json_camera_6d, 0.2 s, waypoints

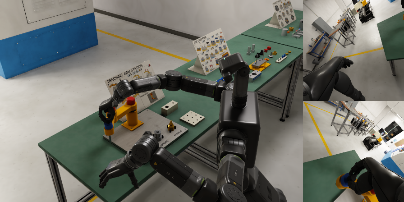R -231 99 1656, 2 83 55, -97 -11 20, 15, tips 15 30 124, 24 60 125, 6 60 125, -10 43 56, -22 42 51. L -111 297 1135, 3 85 53, 97 10 -22, 96, tips 15 12 123, 21 -106 124, 4 -106 125, -13 -107 122, -28 -104 102. Base. Camera 1234, -3 -85 -53
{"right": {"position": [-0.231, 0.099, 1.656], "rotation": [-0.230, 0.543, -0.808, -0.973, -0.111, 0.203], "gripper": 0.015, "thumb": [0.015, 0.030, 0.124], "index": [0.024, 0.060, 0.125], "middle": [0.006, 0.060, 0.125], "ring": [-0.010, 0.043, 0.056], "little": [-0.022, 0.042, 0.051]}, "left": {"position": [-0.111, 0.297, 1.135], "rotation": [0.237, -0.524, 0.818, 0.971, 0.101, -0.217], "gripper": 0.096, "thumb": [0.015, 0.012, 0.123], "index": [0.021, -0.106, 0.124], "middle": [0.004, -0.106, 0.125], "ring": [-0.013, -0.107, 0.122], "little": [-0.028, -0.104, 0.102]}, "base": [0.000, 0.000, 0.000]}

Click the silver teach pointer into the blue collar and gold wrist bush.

{"right": {"position": [-0.230, 0.104, 1.659], "rotation": [-0.230, 0.544, -0.807, -0.973, -0.111, 0.203], "gripper": 0.000, "thumb": [0.018, 0.057, 0.114], "index": [0.021, 0.046, 0.119], "middle": [0.005, 0.047, 0.119], "ring": [-0.010, 0.044, 0.055], "little": [-0.021, 0.042, 0.051]}, "left": {"position": [-0.111, 0.297, 1.134], "rotation": [0.237, -0.524, 0.818, 0.971, 0.101, -0.216], "gripper": 0.096, "thumb": [0.015, 0.012, 0.123], "index": [0.021, -0.106, 0.124], "middle": [0.004, -0.106, 0.125], "ring": [-0.013, -0.107, 0.122], "little": [-0.028, -0.104, 0.102]}, "base": [0.000, 0.000, 0.000]}
